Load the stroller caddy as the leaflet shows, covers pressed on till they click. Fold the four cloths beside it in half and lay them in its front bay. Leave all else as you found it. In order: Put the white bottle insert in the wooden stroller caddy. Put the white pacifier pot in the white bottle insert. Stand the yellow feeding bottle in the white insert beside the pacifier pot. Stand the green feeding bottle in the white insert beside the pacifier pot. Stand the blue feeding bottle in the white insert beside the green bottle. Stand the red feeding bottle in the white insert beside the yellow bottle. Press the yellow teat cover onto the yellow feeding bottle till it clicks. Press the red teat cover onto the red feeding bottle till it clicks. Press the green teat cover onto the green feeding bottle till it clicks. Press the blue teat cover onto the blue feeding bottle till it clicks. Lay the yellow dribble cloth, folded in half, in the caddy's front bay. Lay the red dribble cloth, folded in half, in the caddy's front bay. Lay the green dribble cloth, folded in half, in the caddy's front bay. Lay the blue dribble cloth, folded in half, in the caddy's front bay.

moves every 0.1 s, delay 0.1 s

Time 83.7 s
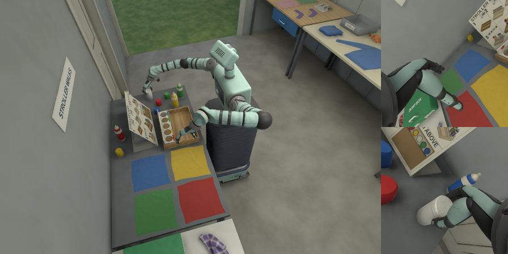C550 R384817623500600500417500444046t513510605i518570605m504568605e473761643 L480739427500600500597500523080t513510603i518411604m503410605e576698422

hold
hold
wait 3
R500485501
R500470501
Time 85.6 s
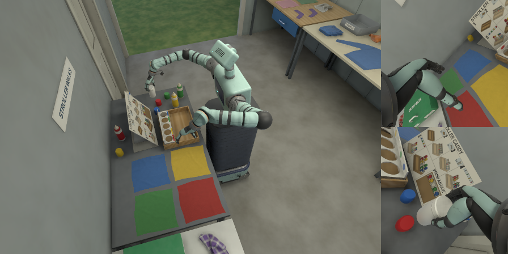C550 R401788597500600501435500424046t513510605i518569605m504568605e477745652 L480739427500600500597500523080t513510603i518411604m503410605e576698422

R517499467500490500500
R517499467500490499500
R518498467499490499500
R518498467499490500500t503528493m500489497
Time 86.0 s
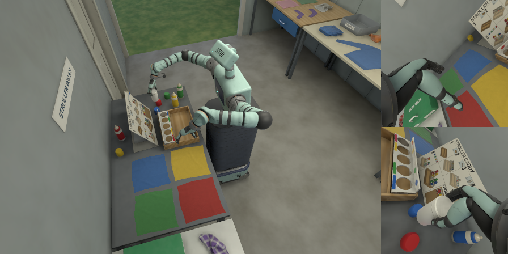C550 R408787581500600501448501415046t513510605i518569605m504568605e474747648 L480739427500600500597500523080t513510603i518411604m503410605e576698422

R518498467499490500500
R517498467500490500500
R517499467500490500500
R518498467499490500500
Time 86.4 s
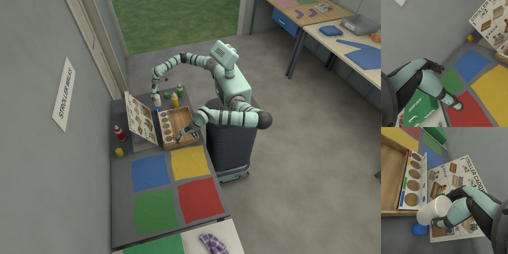C550 R415787567500600501460501408046t514510605i517570605m503567605e471748644 L480739427500600500597500523080t513510603i518411604m503410605e576698422

R518498468499491500500
R518498467500490500500
R518498467500490500500
R517498467499490500500
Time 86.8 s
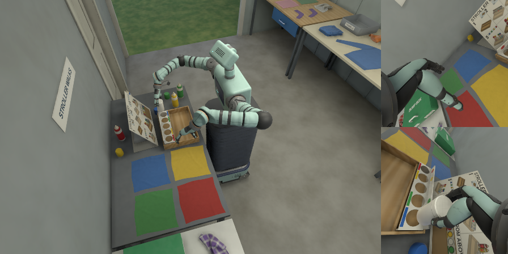C550 R422787552500600501474501403046t514510604i517570605m503567605e466750636 L480739427500600500597500523080t513510603i518411604m503410605e576698422

R517499468499490499500
R517499468500491500500
R513504470500492500500
R507510472499494500500
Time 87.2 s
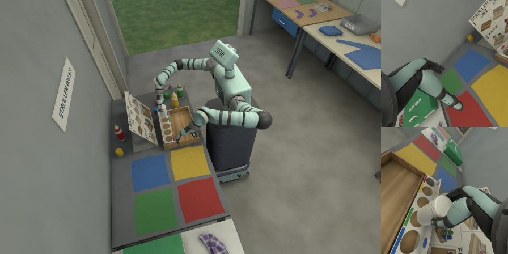C550 R429787536500600501489501401046t514510604i517570605m503567605e461752625 L480739427500600500597500523080t513510603i518411604m503410605e576698422

R505512473499495500500t500528494m501489498
R505512476499495500500
R502512486499497500500
R500512496
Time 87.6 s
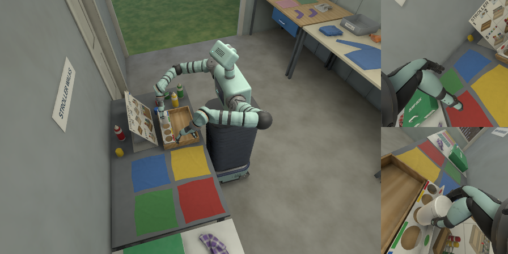C550 R431793522500600500499500400046t513510605i517570605m503568605e458757613 L480739427500600500597500523080t513510603i518411604m503410605e576698422

R500512501
R500511502
R500507502
hold
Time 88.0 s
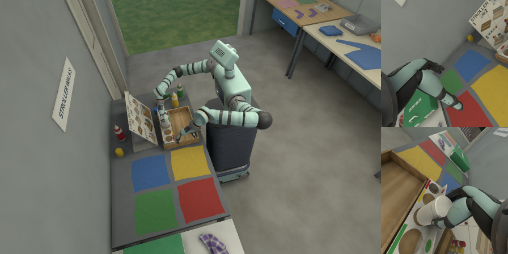C550 R431799522500600500499500400046t513510605i518570605m503568605e459760612 L480739427500600500597500523080t513510603i518411604m503410605e576698422

hold
hold
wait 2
R501499501
R501501501
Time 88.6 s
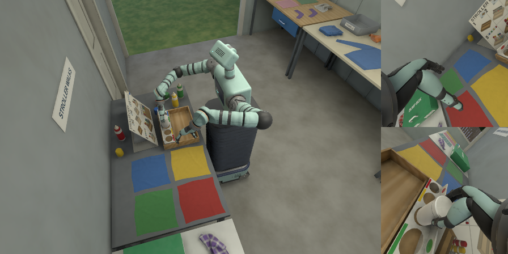C550 R431799522500600500499500400046t513510605i518570605m503568605e459760612 L480739427500600500597500523080t513510603i518411604m503410605e576698422

R501503501
R501503501
R501504501
R501505501
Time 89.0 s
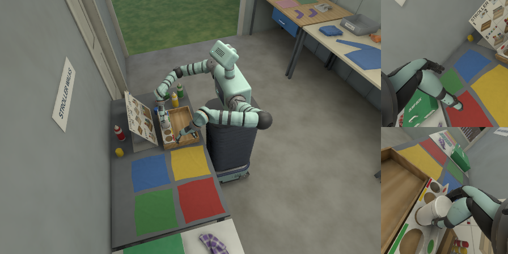C550 R431801522500600500499500400046t513510605i518570605m503568605e459761612 L480739427500600500597500523080t513510603i518411604m503410605e576698422

R501504502
R500504502
R500504501
R501504501
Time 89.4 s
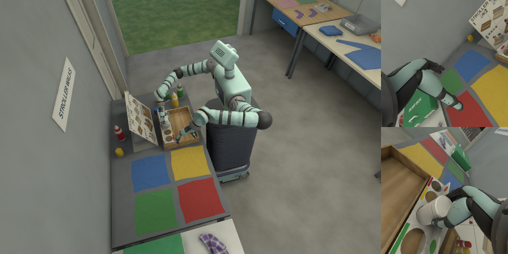C550 R431803522500600500499500400046t513510605i518570605m503568605e460762612 L480739427500600500597500523080t513510603i518411604m503410605e576698422

R501504501t503528494
R501504501
R501505502
R501505502
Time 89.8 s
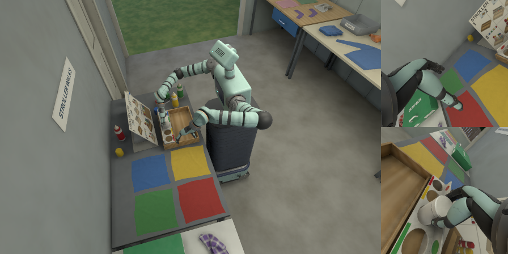C550 R431806522500600500499500400046t514510605i518570605m503568605e460764612 L480739427500600500597500523080t513510603i518411604m503410605e576698422

R500504501
R500504501
R501504501
R501504501
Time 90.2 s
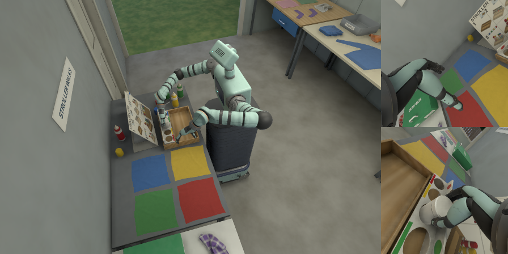C550 R431808522500600500499500400046t514510605i518569605m503568605e460765612 L480739427500600500597500523080t513510603i518411604m503410605e576698422

R501504501
R501504501
R501504502
R500504502
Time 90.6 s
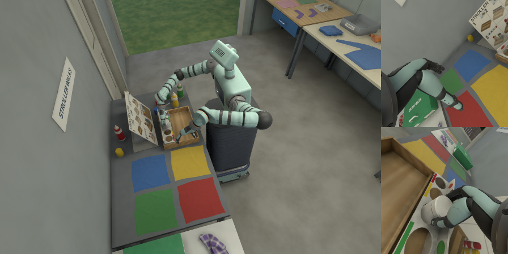C550 R431811522500600500499500400046t514510605i518569605m503568605e461767611 L480739427500600500597500523080t513510603i518411604m503410605e576698422

R500505501
R501505501
R501504501
R501504501
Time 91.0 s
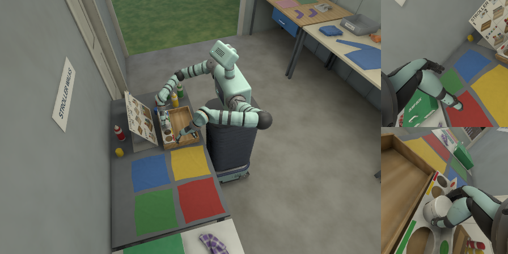C550 R431813522500600500499500400046t514510605i518569605m503568605e462768611 L480739427500600500597500523080t513510603i518411604m503410605e576698422

R501504501
R501504501
R501505502
R500498502t501528494
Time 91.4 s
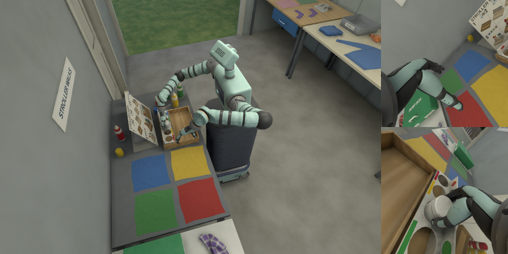C550 R431815522500600499499499400046t514510605i517569605m503567605e462769611 L480739427500600500597500523080t513510603i518411604m503410605e576698422

hold
hold
R501499501
hold
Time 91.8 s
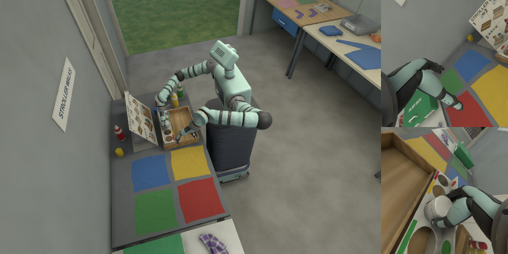C550 R431814522500600500499500400046t514510605i518569605m503567605e462768611 L480739427500600500597500523080t513510603i518411604m503410605e576698422

hold
Rt500516498i500491499m500494499
Rt500501500i500499500m500499500
Rt500499500i500501500m500501500
Rt500499500i500502500m500502500
Rt500499500i500502500m500502500
Rt500498500i500502500m500503500
Rt500492500i500507500m500507500
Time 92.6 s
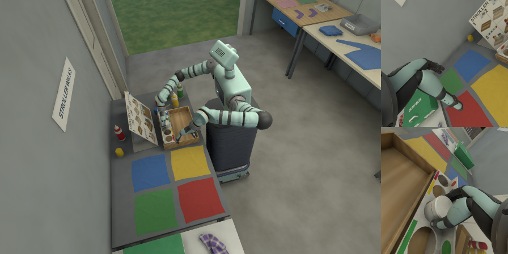C550 R431814522500600500499500400052t513507605i518572605m503570606e462769611 L480739427500600500597500523080t513510603i518411604m503410605e576698422

Rt500488500i500512500m500512500
hold
Rt499495500i500504500
hold
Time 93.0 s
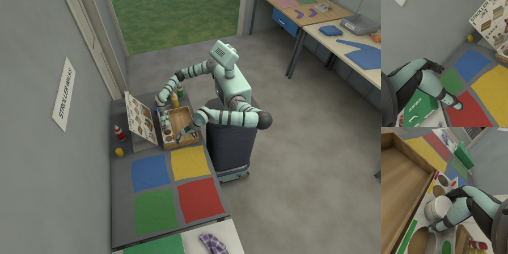C550 R431814522500600500499500400075t513495605i518583605m503582606e462769611 L480739427500600500597500523080t513510603i518411604m503410605e576698422

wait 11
R501499501
R502499501
hold
hold
R500487501
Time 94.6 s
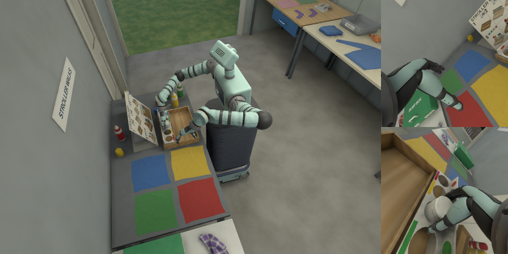C550 R431814522500600500499500400074t513496605i518583606m503582606e462769611 L480739427500600500597500523080t513510603i518411604m503410605e576698422

R500475501
R501471501
R501472504500501500500
R502477515500505500500
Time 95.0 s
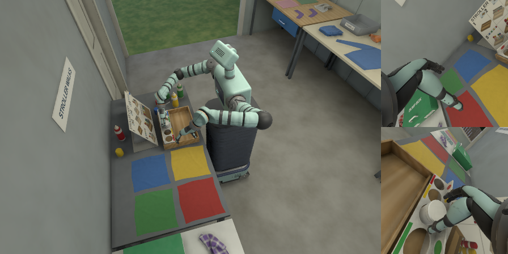C550 R431806522500600500499500400074t512496605i518583606m503582606e460764612 L480739427500600500597500523080t513510603i518411604m503410605e576698422

R504482527500511500500
R505484533500513500500
R505484534500513500500
R504484533500514499500
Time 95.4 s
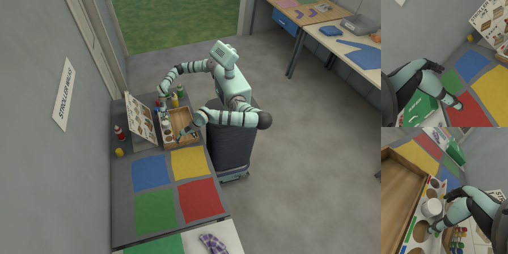C550 R433797531499600500485500401074t512496605i518583606m503582606e462758623 L480739427500600500597500523080t513510603i518411604m503410605e576698422

R504484532500514499500
R504485532500513500500
R505485533500513500500
R505484533501513499500
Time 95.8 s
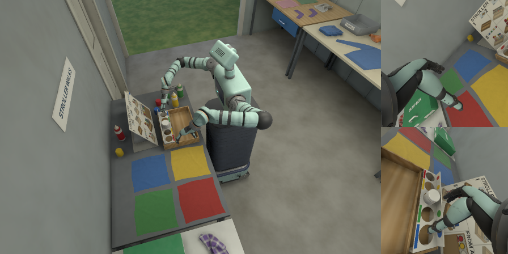C550 R435790547499600500462499408074t512496605i518583606m503582606e469750641 L480739427500600500597500523080t513510603i518411604m503410605e576698422

R505486533501513499500
R507491535500514500500
R509497537500514500500
R509500538500513499500
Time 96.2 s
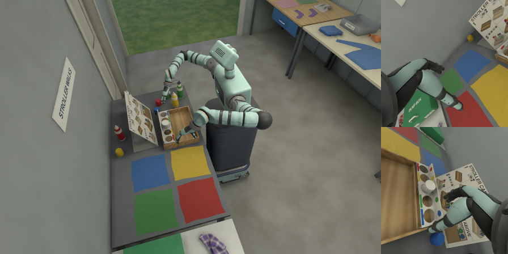C550 R437785560499600500445500416074t512496605i518583606m503582606e475743650 L480739427500600500597500523080t513510603i518411604m503410605e576698422

R510500538500513499500
R510500539500514500500
R509500539500514500500
R510500538501514499500
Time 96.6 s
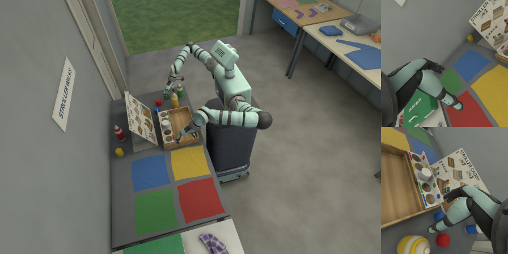C550 R442785577499600500429499430074t512496605i518583606m503582606e489735661 L480739427500600500597500523080t513510603i518411604m503410605e576698422

R509502535501513499500
R506509523500508500500
R502516511
R500520505
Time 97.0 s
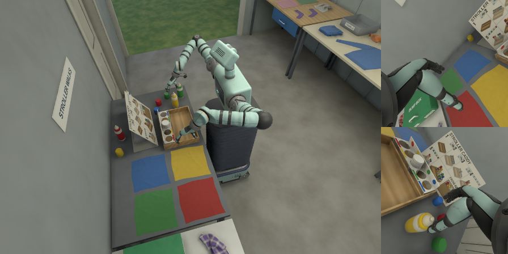C550 R446788590499600500417499444074t512496605i518583606m503582606e501725666 L480739427500600500597500523080t513510603i518411604m503410605e576698422

R500521504
R501520504
R501519504
R501520503
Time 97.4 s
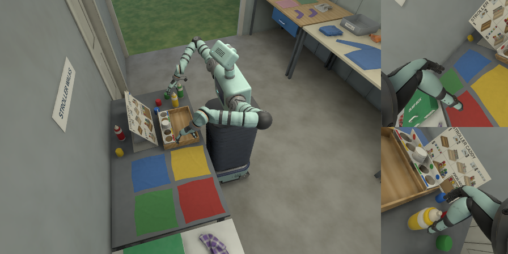C550 R446798592500600500417500444074t512496605i518583606m503582606e500730666 L480739427500600500597500523080t513510603i518411604m503410605e576698422

R501519503
R501511503
hold
hold
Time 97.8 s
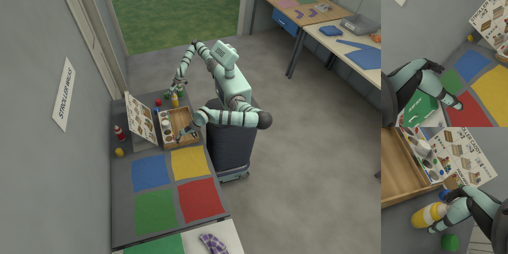C550 R446804592500600500417500444074t512496605i518583606m503582606e499734667 L480739427500600500597500523080t513510603i518411604m503410605e576698422

hold
Rt500504500i500496500m500496500
hold
Ri500496500m500496500
Rt500503500i500496500m500496500
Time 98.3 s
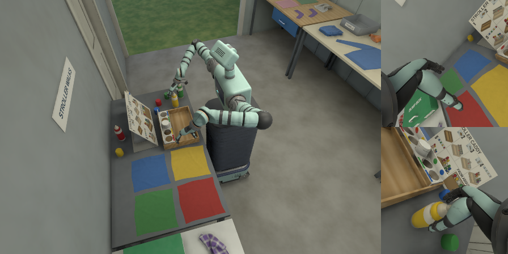C550 R446804592500600500417500444066t513500605i518578606m503578606e499734667 L480739427500600500597500523080t513510603i518411604m503410605e576698422

Rt500503500i500496500m500495500
Ri500496500m500495500
Rt500503500i500496500m500495500
Ri500496500m500495500
Rt500503500i500496500m500495500
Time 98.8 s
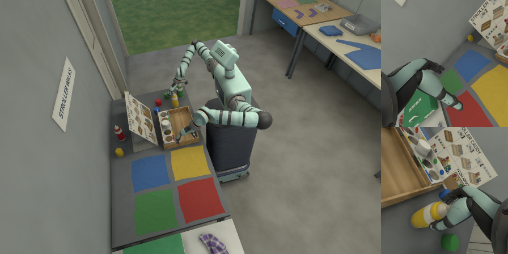C550 R446804592500600500417500444057t513503605i518573606m503572606e499734667 L480739427500600500597500523080t513510603i518411604m503410605e576698422

Ri500496500m500495500
Rt500503500i500496500m500495500
Ri500496500m500495500
Rt500503500i500495500m500494500
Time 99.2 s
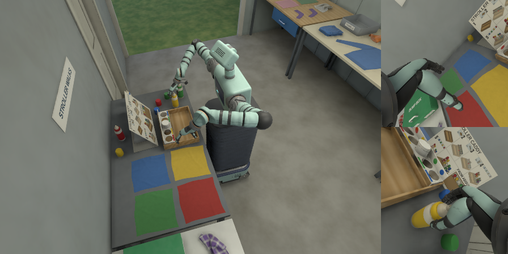C550 R446804592500600500417500444049t513506605i518568606m503566606e499734667 L480739427500600500597500523080t513510603i518411604m503410605e576698422

Rt500503500i500495500m500494500
Ri500495500m500494500
Rt500503500i500494500m500500499
Rt500499500i500494500
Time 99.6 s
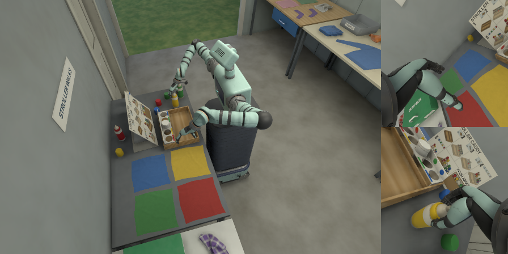C550 R446804592500600500417500444041t513508605i518563606m503561606e499734667 L480739427500600500597500523080t513510603i518411604m503410605e576698422

Ri500499500m500499500
Rt501510499i500493498m500494499
Rt501522497i500488497m500491498
Rt502529494i499483495m500490497
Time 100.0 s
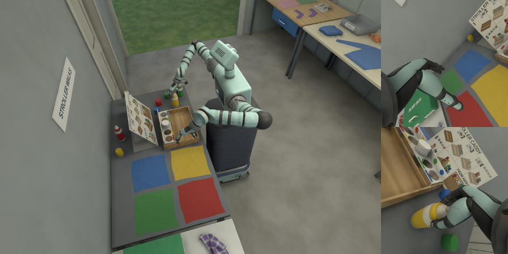C550 R446804592500600500417500444039t513508605i518560605m503560605e499734667 L480739427500600500597500523080t513510603i518411604m503410605e576698422

Rt501523496i499486496m500492498
Rt502525495i499483495m501489497
hold
Rt502526494
hold
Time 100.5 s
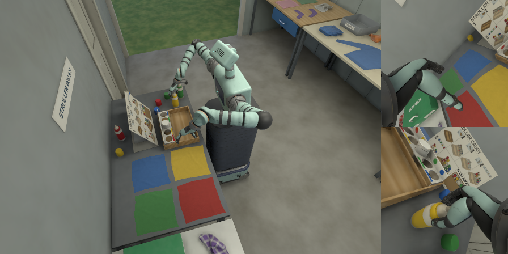C550 R446804592500600500417500444037t513510605i518559605m503559605e499734667 L480739427500600500597500523080t513510603i518411604m503410605e576698422

Rt501527494i499482495
Rt501528494m500489496
hold
Rt502529493m501488496
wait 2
R501492501
R501485501
R500482502
R500481501
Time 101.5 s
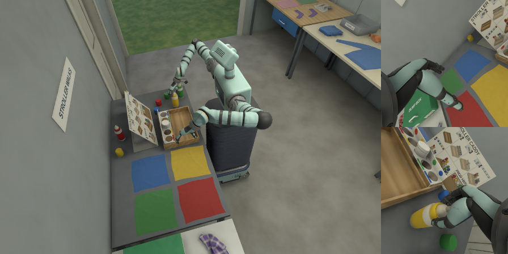C550 R446801592500600500417500444037t513510604i518559606m504559606e499732667 L480739427500600500597500523080t513510603i518411604m503410605e576698422

R500478498
R499477495
R498476495
R499476495500500499500
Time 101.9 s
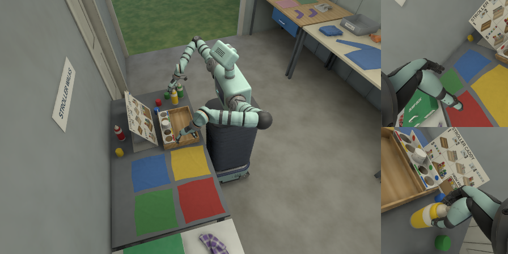C550 R445792591500600500417500444037t513510604i518559606m504559606e500727666 L480739427500600500597500523080t513510603i518411604m503410605e576698422

R499476494
R499477492
R501485484
R503494476
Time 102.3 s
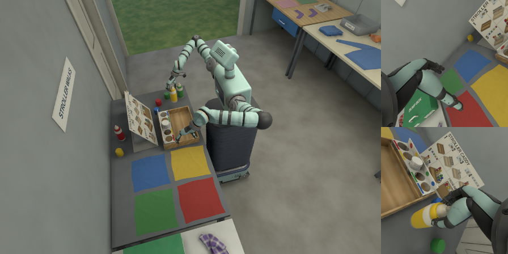C550 R445782586501600501417501444037t513510604i518559606m504559606e497727664 L480739427500600500597500523080t513510603i518411604m503410605e576698422

R504497472
R505497471
R506497471
R506497471
